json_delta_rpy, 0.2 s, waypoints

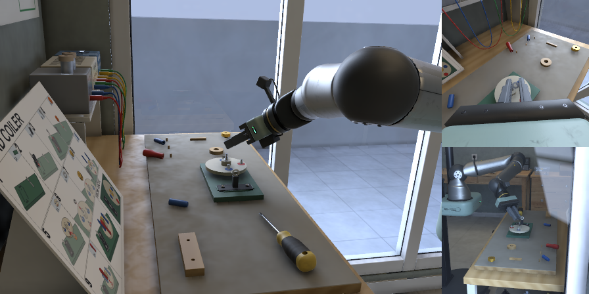R 465 -392 106, 58 -58 -57, -71 -70 0, 14. Base. Camera 702 558 429, -20 -92 -32, -98 20 3

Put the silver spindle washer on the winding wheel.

{"arm": {"position": {"x": -1.2, "y": 16.1, "z": -6.0}, "rotation": {"roll": 0.1, "pitch": 0.0, "yaw": -0.8}, "grip": 0.11}}
